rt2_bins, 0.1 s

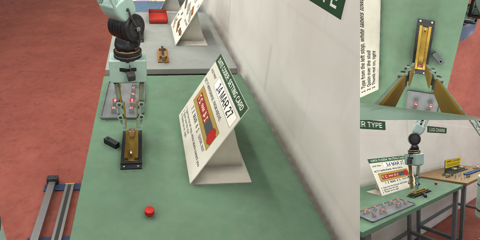R 492 -448 76, 0 -1 -100, -1 100 -1, 36. Camera -664 -506 758, 86 -8 -51, -8 -100 2

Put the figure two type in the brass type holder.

0 144 128 134 128 128 129 203
